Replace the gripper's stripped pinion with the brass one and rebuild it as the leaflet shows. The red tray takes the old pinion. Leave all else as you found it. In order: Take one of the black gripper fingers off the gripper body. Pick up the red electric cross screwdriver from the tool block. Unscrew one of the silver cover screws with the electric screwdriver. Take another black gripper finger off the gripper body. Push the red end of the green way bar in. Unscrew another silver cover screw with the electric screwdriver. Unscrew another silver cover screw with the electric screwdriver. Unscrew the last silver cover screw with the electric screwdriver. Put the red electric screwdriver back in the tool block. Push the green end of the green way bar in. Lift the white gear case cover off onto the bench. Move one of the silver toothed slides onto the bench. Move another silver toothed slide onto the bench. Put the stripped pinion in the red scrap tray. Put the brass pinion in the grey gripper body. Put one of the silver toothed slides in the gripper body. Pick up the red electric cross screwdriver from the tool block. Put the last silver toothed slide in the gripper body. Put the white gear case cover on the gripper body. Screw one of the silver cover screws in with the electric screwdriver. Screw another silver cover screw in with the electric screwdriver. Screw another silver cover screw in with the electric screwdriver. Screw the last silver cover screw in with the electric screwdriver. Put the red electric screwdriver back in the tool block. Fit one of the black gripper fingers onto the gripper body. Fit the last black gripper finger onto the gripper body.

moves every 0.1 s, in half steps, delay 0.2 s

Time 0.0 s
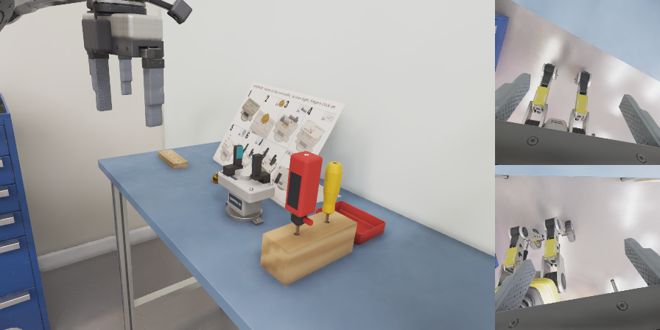C520 R459529369500600500578500437110e456495300 L424533446500600500578500438110e356490466

hold
R500494500 L500494500
R500482500e500482500 L500482500e500482500
R500466500e500464500 L500466500e500464500
R500454500e500454500 L500452500e500454500
R500446500e499452502 L500446500e500454497
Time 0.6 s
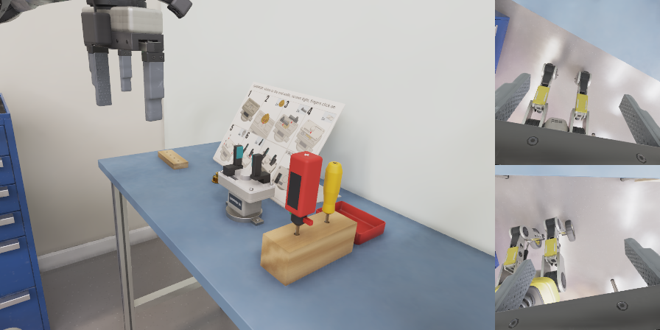C520 R459526369500600500578500437110e456493300 L424530446500600500578500437110e356489466

R500450500e499454502 L500450500e501456498
R500458500e500456500 L500458500e500458500
R500460500e500458500 L500462500e500458500
R500468500e501464498 L500468500e499460502
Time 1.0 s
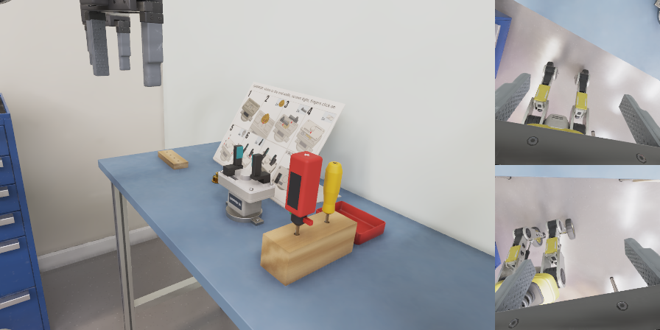C520 R459516369500600500578500437110e455483300 L424519446500600500578500437110e356479465

R500482500e504476498 L500482500e500472503
hold
L500500500
hold
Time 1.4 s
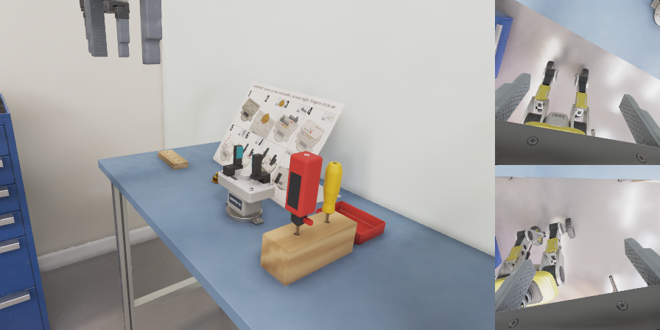C520 R459510369500600500578500437110e456475300 L424514446500600500578500438110e356471466

hold
hold
B500500495
B500500484
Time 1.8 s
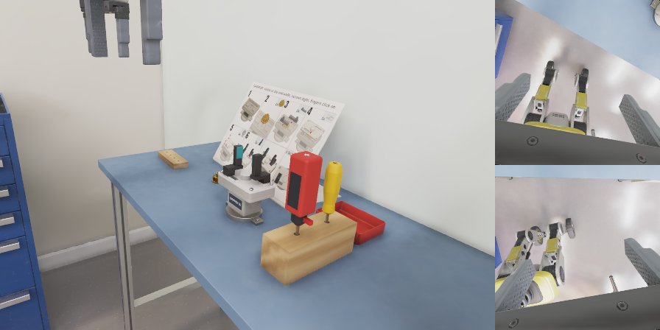C520 R459510369500600500578500437110e456475300 L424514446500600500578500438110e356470466

B500500469
R500500497 L502500497 B500500455
B500500444
R500500497 B500500435
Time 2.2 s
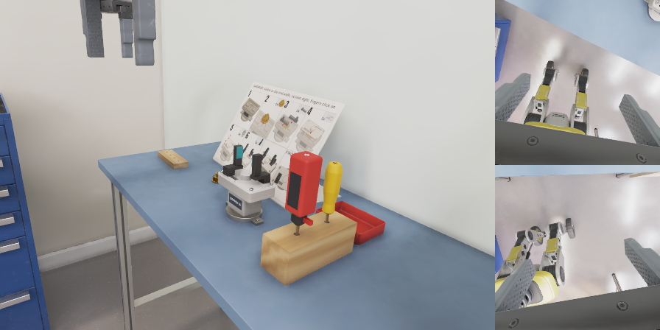C520 R459510364500600500575500434110e452475295 L428514443500600500575500434110e360470466

B500500429
B500500427
B500500428
B500500431
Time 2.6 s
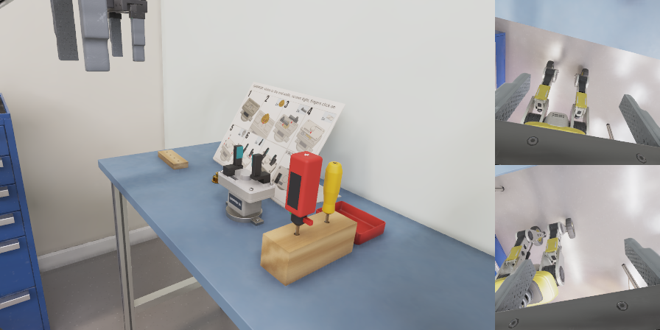C520 R455510342500600500559500419110e437476278 L442514426500600500559500419110e379470464

B500500438
B500500448
B500500461
B500500474
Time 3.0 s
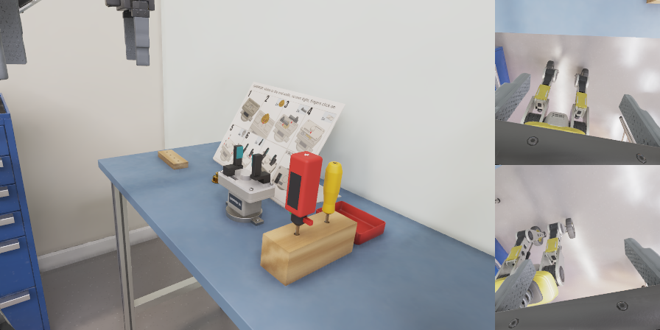C520 R448510323500600500542500409110e416476264 L452514408500600500542500409110e398470457

hold
R503500502 L500500503 B507500501
B519500510
R505500504 B534500516
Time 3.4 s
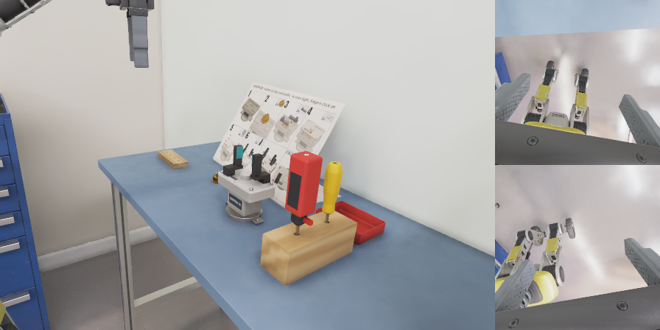C520 R445510318500600500536500407110e407476260 L454514402500600500536500407110e405470454

B546501522
L503502502 B555502526
B560502528
B560501528
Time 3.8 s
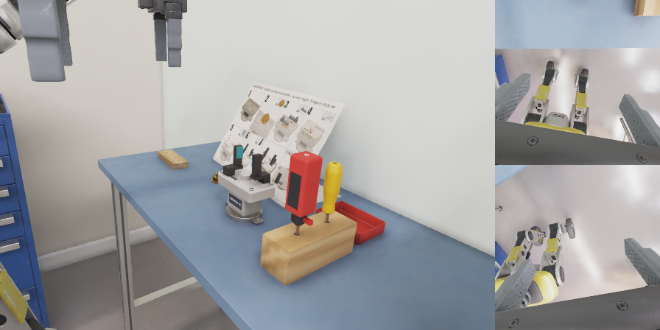C520 R462510329500600500541500409110e424475267 L467514413500600500541500409110e413470461

B556501527
B549501524
B539501519
B525501512
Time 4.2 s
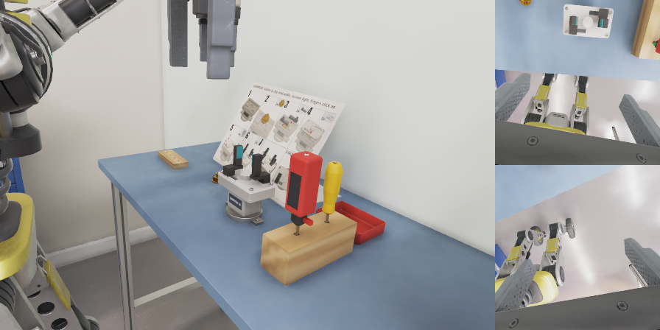C520 R489510348500600500548500412110e456475283 L486514433500600500548500413110e428470475

B511500505
hold
hold
hold
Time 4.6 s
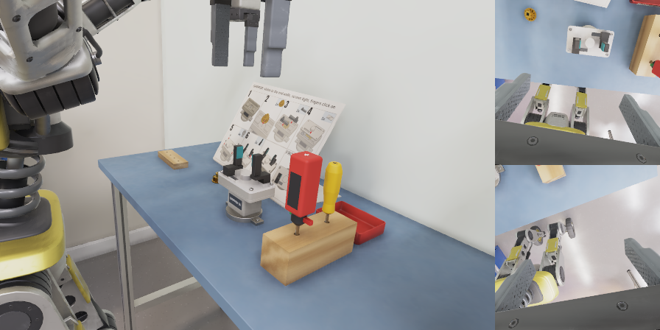C520 R498510356500600500551500414110e471475292 L493514441500600500551500414110e435471483

hold
hold
hold
hold
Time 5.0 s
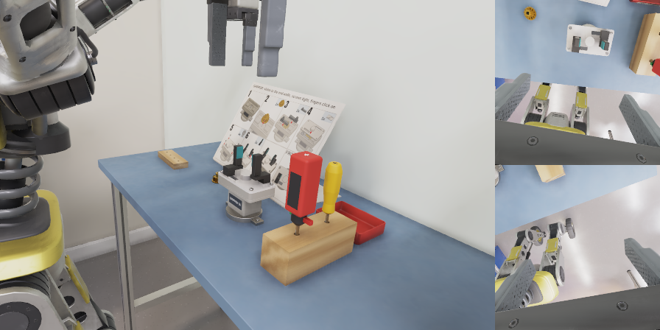C520 R498510355500600500551500414110e470475291 L492514440500600500551500414110e435470482

hold
R502500497503502500500
R505502494504504501500
R509504492508506503500e497514490
R513504490510506503500e496520486
R514506488512508502500e498530483
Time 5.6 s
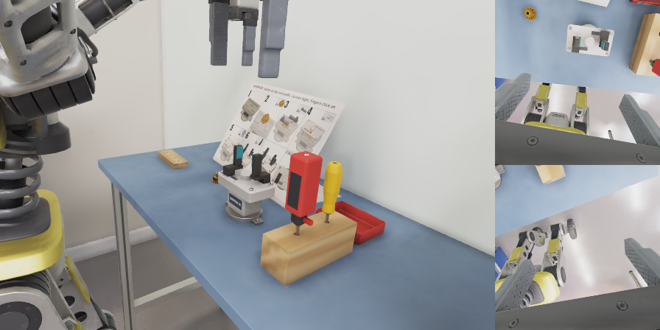C520 R498510355500600501550501413110e471477291 L492514440500600500551500414110e435470483

R517510485513510503500e501538480
R520514485516510505500e502542481
R522516489518508507500e507548482
R523520493518508507500e511552486
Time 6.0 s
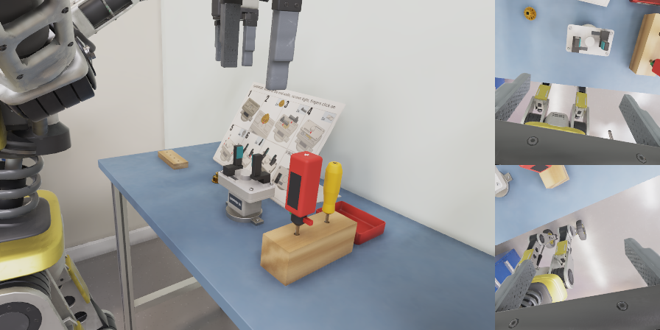C520 R501512352498599510544510411110e470483287 L492514440500600500551500414110e435471483

R525524497518506507500
R526526503518504509500e521556493
R527528511518502509500e528558500
R526530518515500510500e536560506
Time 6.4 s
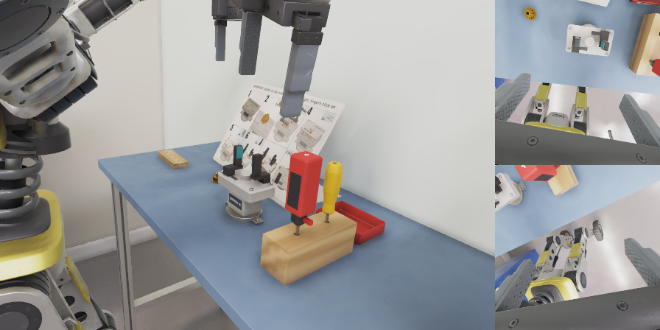C520 R506516350493597525538525411110e473494284 L492514440500600500551500414110e435471483

R526532528514496508500e543552514
R527530537511492509500e547546522
R524528544508490506500e550540530
R521526550503490505500e552530534 Le501500498
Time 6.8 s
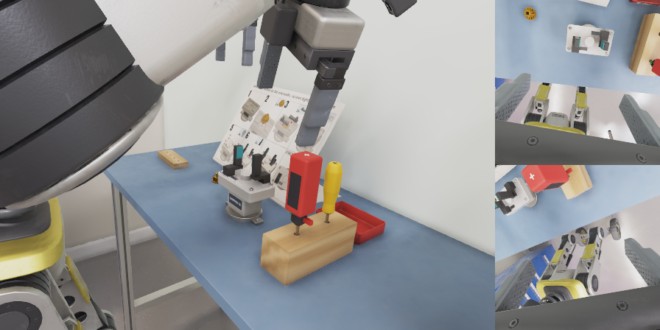C520 R512522354486592536536539415110e480507285 L492514440500600500551500414110e435470483

R519520556502488504500e554520538
R520514562497486500500e557506548 Le498498499
R517514562494484498500e555496549
R514510557491486495500e547486550 Le498498499
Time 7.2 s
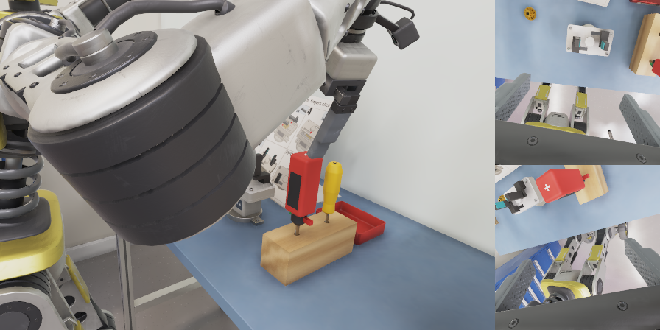C520 R517527365479590539541544420110e491513293 L492514440500600500551500414110e435470483

R512508553488486493500e540478550
R513502548485488490500e537468550
R514498544483490489500e533464549
R514496537484492488500e523460541
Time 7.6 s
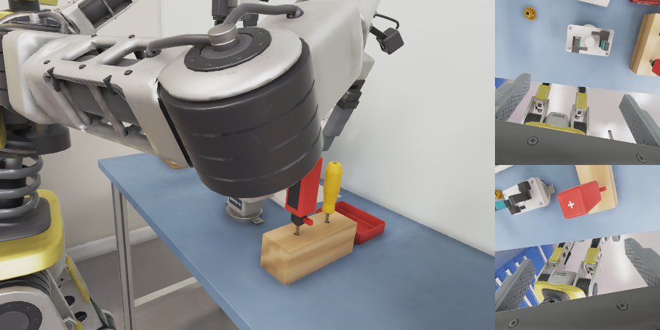C520 R520530377478593530551537422110e502511304 L492514440500600500551500414110e435470482

R512496530484492485500e517456539
R514494524484494485500e513458536
R515492520484496485500e509460533
R514490514486498486500e506462531
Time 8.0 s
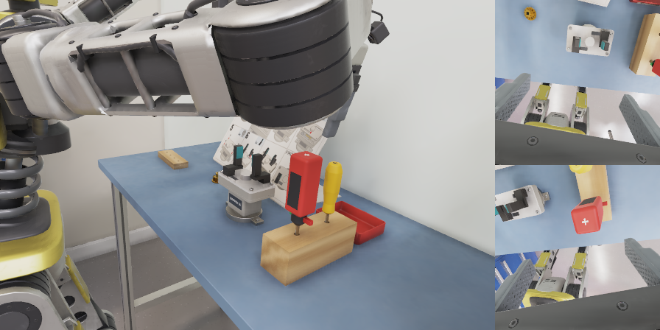C520 R523529386485598516559522422110e507502314 L492514440500600500551500414110e435470482

R511490509487500487500e503468522
R511492506490500490500e499470517
R509492505491500493500e499476514
R506494502494500495500e500484513
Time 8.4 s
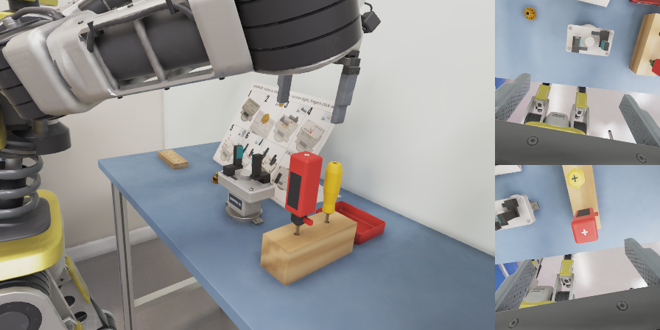C520 R526527389495600505562507422110e509494320 L492514440500600500551500414110e435470482

R504496501495500496500e499492504
Re500496503
R500500500
hold
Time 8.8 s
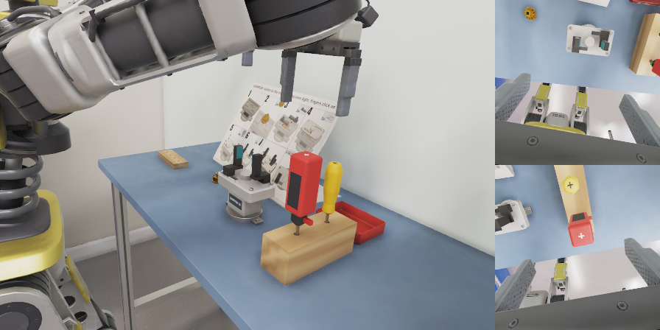C520 R527526390500600500562500422110e509490323 L492514440500600500551500414110e435470482

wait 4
R498500499
hold
hold
hold
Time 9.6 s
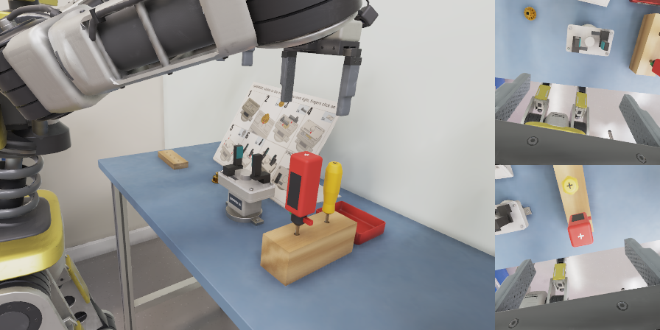C520 R527526390500600500562500422110e509490323 L492514440500600500551500414110e435470482

L511524496498498503460
L523550490494496508460
L533570488494494511460
L538578487493492512500
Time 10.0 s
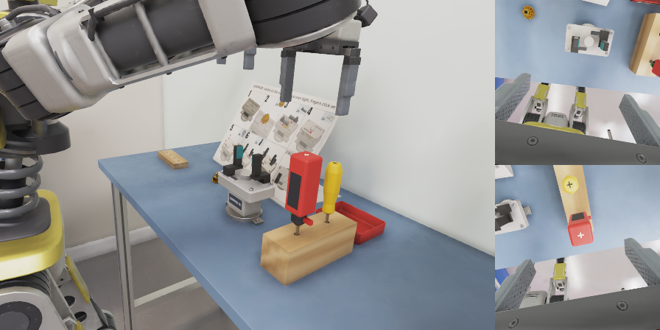C520 R527526389500600500562500422110e509490323 L494517439498600499552500415110e436471482

L538582487493492512500
L538582487491492511500
L540582486491492511460
L537580486491494511460
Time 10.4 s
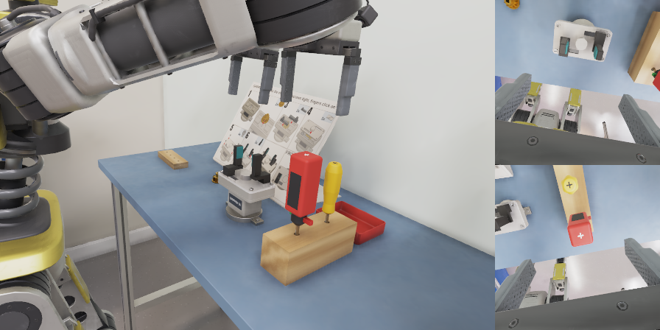C520 R527526389500600500562500422110e509490323 L501532437490599493556500417108e445481479

L530566488493496509468e532546467
L523550490495496506500
L512526494498496503500
hold
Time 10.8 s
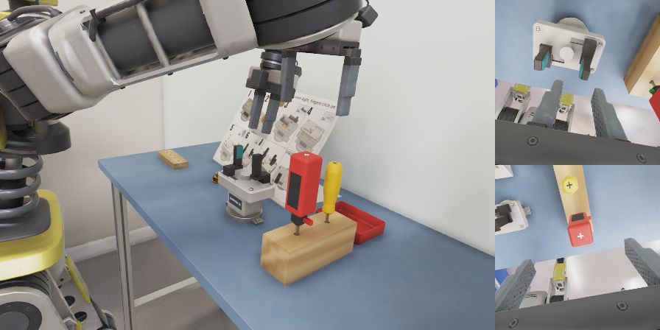C520 R527526390500600499562500422110e509490323 L509550434481597486560500420036e453494473

L502500501
hold
hold
R500530497501500498460 L498526493500502500500
R499558494503502500460 L493552487
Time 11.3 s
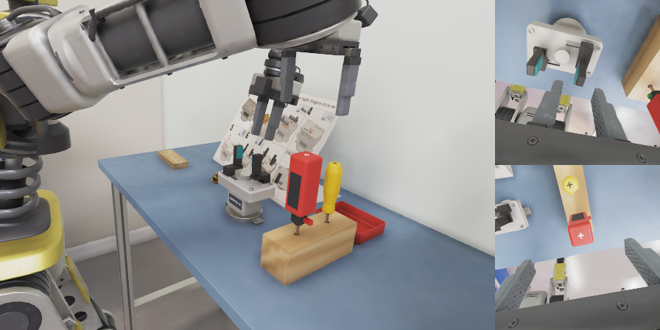C520 R527526390500600500562500422110e509490323 L510552434481597485561500421036e455496470

R502576491502502501460 L490566484
R502580491500502500486 L487566490
R501578496e500524487 L488562493e501522506
R498574499e500520490 L489550494
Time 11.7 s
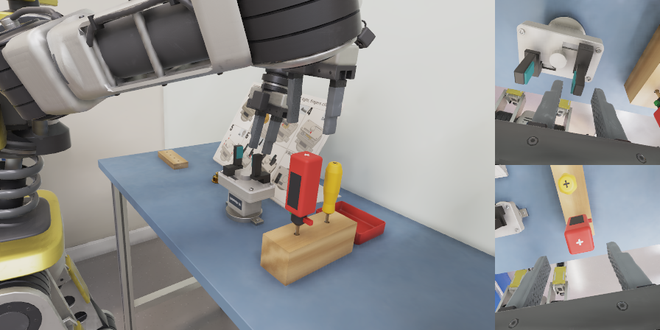C520 R527536388500600500561500421070e509495320 L509561431481597485560500420036e455501471

R500572500e502522494 L494528495
R500570500e502524494 L497510498500502500464
R500564500e502522497 L500502500
R500554500e503518500 L500498500500500500500
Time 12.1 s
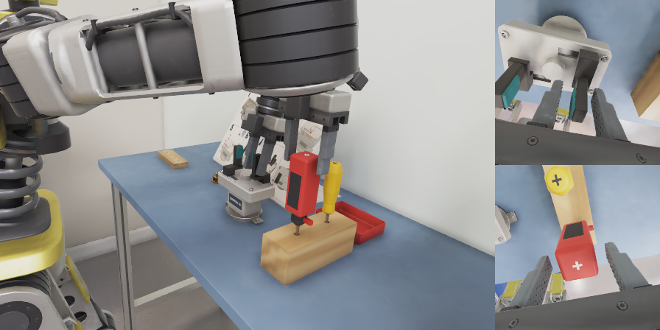C520 R527553388500600500561500421066e509500318 L507572430481597485560500420036e455504472

R500532500
hold
hold
R498498499502500501460
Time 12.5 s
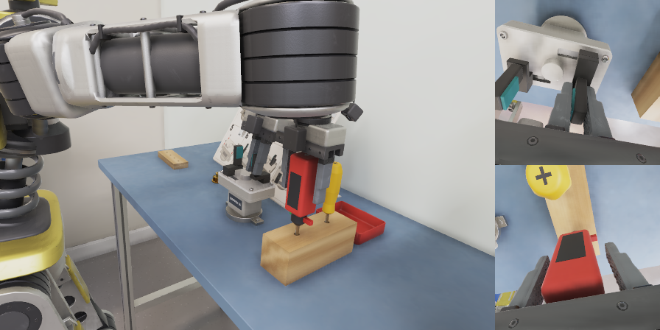C520 R527564388500600500561500421066e510504318 L507572430480597485560500420014e455505472

R500500500502500501460
R500500500500500500460
R500500500498500499490
R500500500500500500490
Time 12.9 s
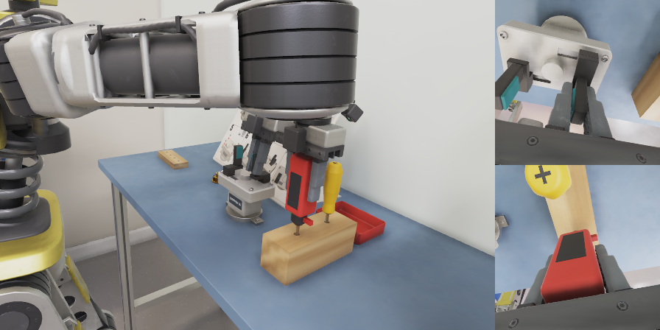C520 R527564388499600501561501421042e509504318 L507572430480597485560500420014e455505472

R501500498500500500490
hold
R500500500 L500500500
hold
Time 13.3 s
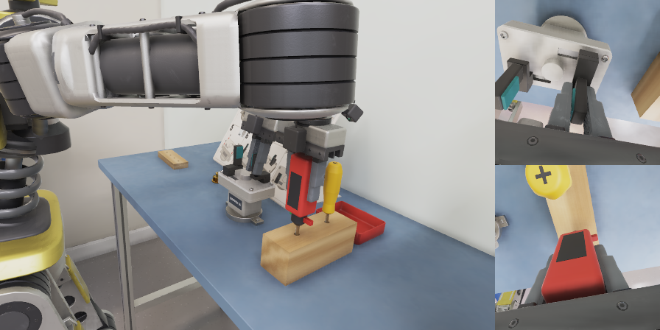C520 R527564388499600501561501421042e510504318 L507572430480597485560500420014e455505472

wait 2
R500480500 L500490500
R502458501 L501480498
R502430501 L501466498
R500412500 L498462503501500498500
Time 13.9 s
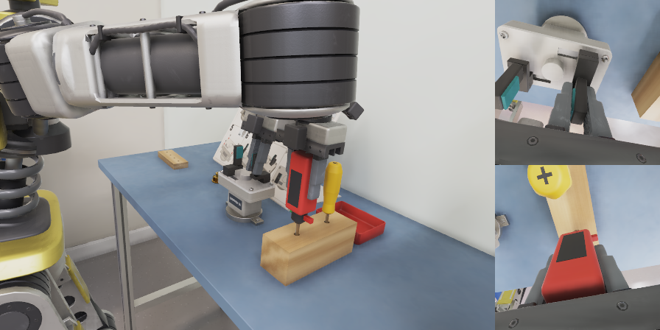C520 R527562388499600501561501421042e509504318 L507571430480597485560500420014e455505472

R500414500 L487454513504500495500
R500432500 L474444523505500494500
R500462500e498482503 L461434533507500491500
Re497488500 L452434541509500489500
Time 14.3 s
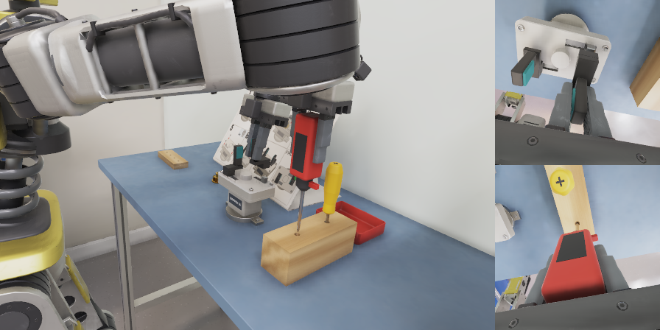C520 R527545388500600501561501421042e509499318 L505562431483598487560500420014e454500474

L440448549510500487500
L432466556510500487500e432454566
L427490560510500487500e428464565
L428516558510500487500e430482562
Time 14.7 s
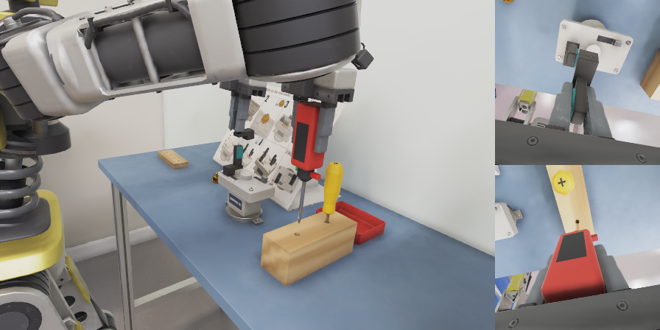C520 R527542388499600501561501421042e508497318 L494549441492600494560500420014e443488486

L442550551510500487500e447502550
L456574539510500487500
R500498500 L470588528510500487500
L479592519510500487500
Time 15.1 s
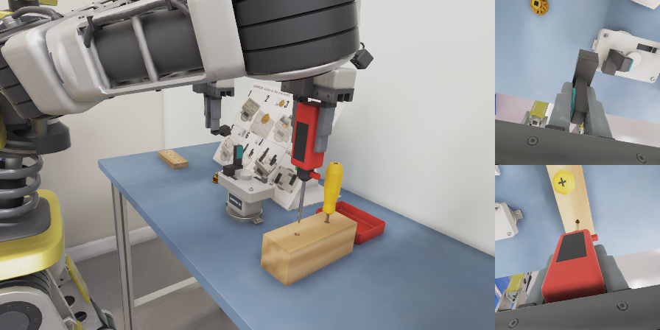C520 R527542388500600501561501421042e508496318 L480556452502600501560500420014e429484499

L482596516510500487500
L483596518510500487500e511534506
L483592518507500488500e512534502
L485588516507500488500
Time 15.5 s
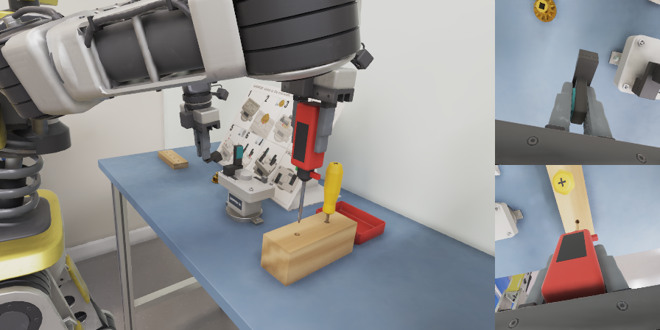C520 R527542388500600501561501421042e508496318 L475576457511599509560500420014e428491503

L488576511506500492500
L493560505
L498542503501500498500
L499526502e501526506
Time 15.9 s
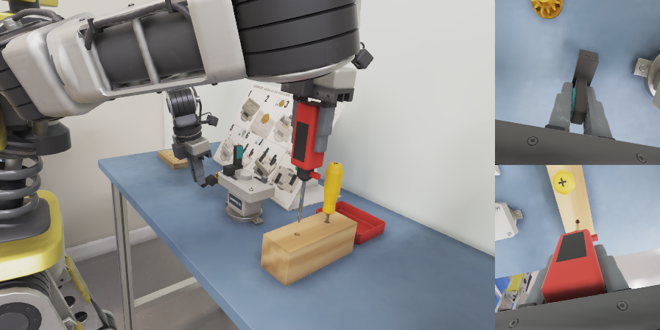C520 R527542388500600501561501421042e508497318 L472594459518597514560500420014e431499503

L499512502e499516504
L500504500500500500522e499508502
L500500500
hold
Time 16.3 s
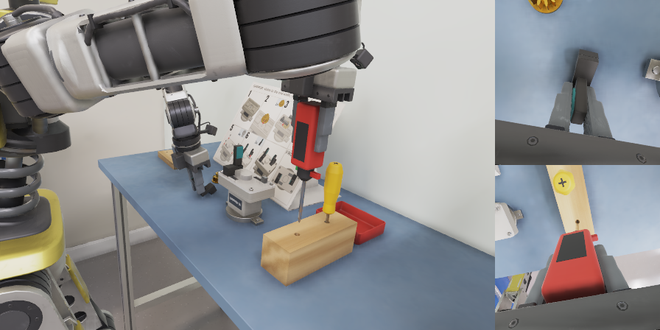C520 R527542388500600501561501421042e509496318 L472599460518597514560500420017e432505504

hold
hold
hold
L494470495
L489436491
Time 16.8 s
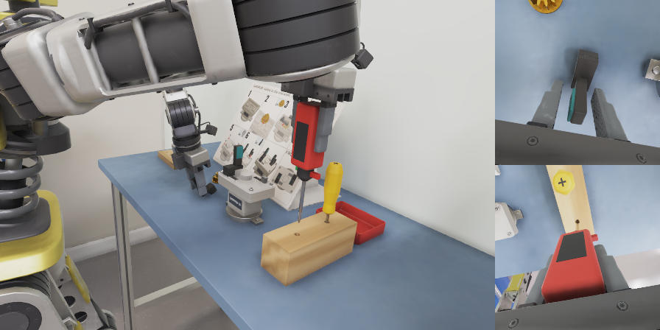C520 R527542388500600501561501421042e508497318 L472599460518597514560500420036e432505504

L492416488
L497410488e483438496
L510404487
L522400485501500498500
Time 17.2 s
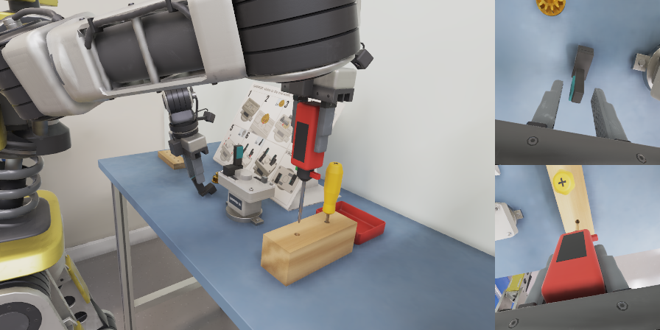C520 R527542388500600501561501421042e508497318 L471590459519597514560500420036e429499505

L537404479
L554414471
L571438462
L582462455e555488444
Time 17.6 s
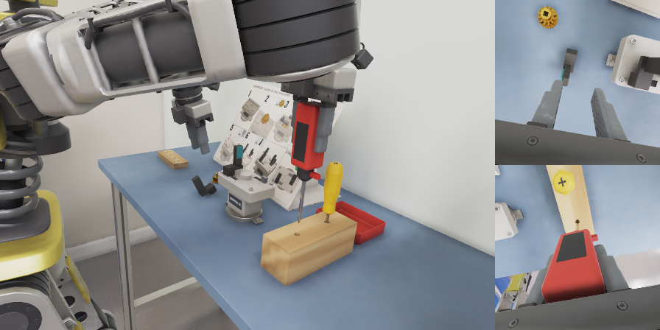C520 R527542388500600501561501421042e508497318 L475566455520597514560500420036e427486502

L576482459e554496446
L562490467
L535496482
L512500494
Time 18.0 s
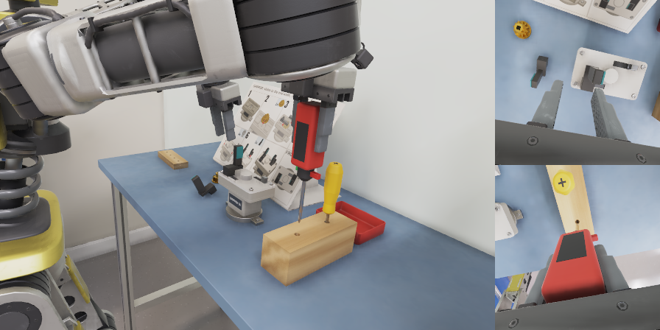C520 R527542388500600501561501421042e509496318 L491557446519597515560500420036e437483492

hold
hold
hold
hold
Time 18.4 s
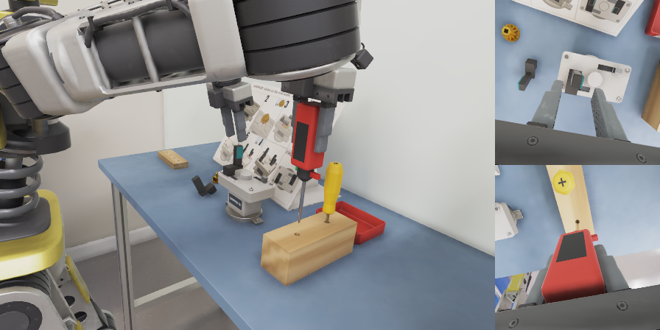C520 R527542388500600501561501421042e509496318 L496556444519597514560500420036e440484488

L505520504
L508540506
L509552507
L509552507
L509548507
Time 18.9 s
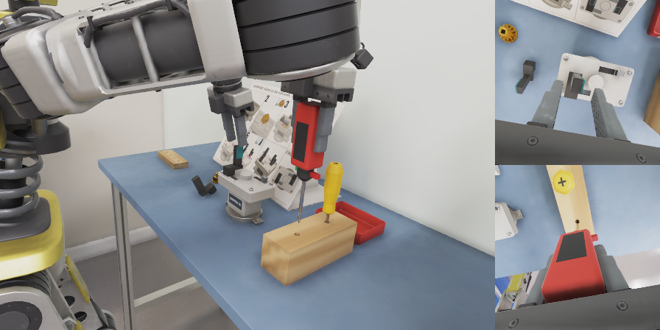C520 R527542388500600501561501421042e508496318 L497561445519597514560500420036e441486489

L508540506
L505524504
hold
hold
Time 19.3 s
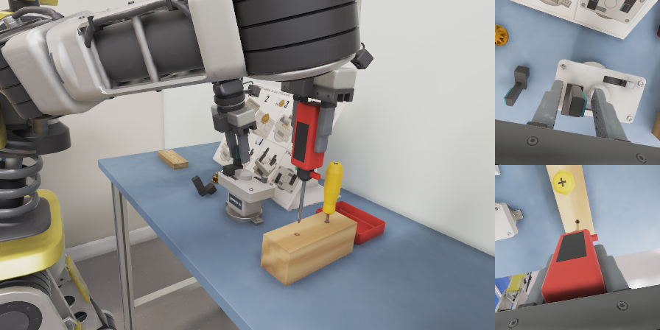C520 R527542388500600501561501421042e508496318 L499571446519597514560500420036e444492489

L500498500500500500464
hold
hold
hold
